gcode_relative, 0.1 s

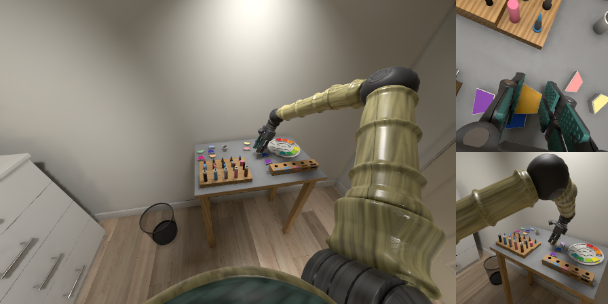R 754 -562 71, 6 38 -93, 98 -18 -1, 34. Camera 127 -37 667, 71 -34 -62, -43 -90 0

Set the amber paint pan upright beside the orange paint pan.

G91 G1 X-3.3 Y-26.2 Z3.7 A0.1 B0.4 C7.6 S23.8
